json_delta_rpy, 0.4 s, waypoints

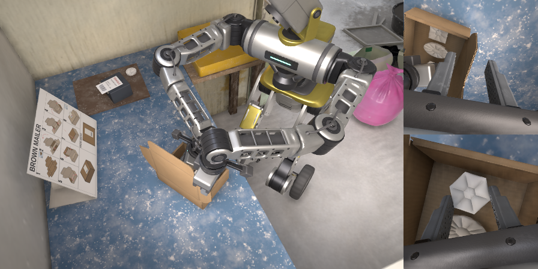R 493 -141 40, 22 -44 -87, -90 -44 0, 47. L 570 42 213, 0 -13 -99, 99 13 -1, 40. Base. Camera 887 305 975, -46 -40 -79, -60 80 -5

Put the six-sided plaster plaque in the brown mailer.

{"right": {"position": {"x": -0.1, "y": -0.2, "z": -20.6}, "rotation": {"roll": 0.1, "pitch": -0.1, "yaw": 0.1}, "grip": 0.57}, "left": {"position": {"x": 0.0, "y": 0.1, "z": 0.0}}}
